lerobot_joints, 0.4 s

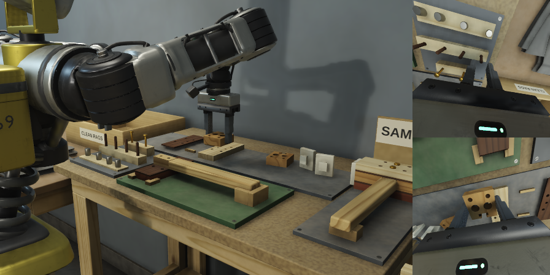R joints 106 12 -114 74 111 -76 55, 509 -41 942, 1 0 -100, -2 100 0, 57. L joints 110 69 -108 123 -84 87 -127, 358 275 954, 0 0 -100, 0 100 0, 24. Torso joints 387. Base. Camera -303 -725 1220, 72 65 -26, 67 -75 -1
{"right_j1.pos": 106.1, "right_j2.pos": 11.6, "right_j3.pos": -113.6, "right_j4.pos": 73.9, "right_j5.pos": 111.1, "right_j6.pos": -75.6, "right_j7.pos": 55.1, "right_grip.pos": 52, "left_j1.pos": 109.6, "left_j2.pos": 68.9, "left_j3.pos": -107.7, "left_j4.pos": 123.2, "left_j5.pos": -83.7, "left_j6.pos": 86.8, "left_j7.pos": -126.8, "left_grip.pos": 22, "t1.pos": 386.6, "forward.pos": 0.0, "left.pos": 0.0, "turn_left.pos": 0.0}

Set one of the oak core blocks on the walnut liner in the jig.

{"right_j1.pos": 111.2, "right_j2.pos": 11.9, "right_j3.pos": -113.0, "right_j4.pos": 93.5, "right_j5.pos": 110.9, "right_j6.pos": -71.4, "right_j7.pos": 73.1, "right_grip.pos": 43, "left_j1.pos": 109.5, "left_j2.pos": 68.9, "left_j3.pos": -107.7, "left_j4.pos": 123.2, "left_j5.pos": -83.8, "left_j6.pos": 86.7, "left_j7.pos": -126.8, "left_grip.pos": 22, "t1.pos": 387.3, "forward.pos": -0.1, "left.pos": 0.0, "turn_left.pos": 0.0}
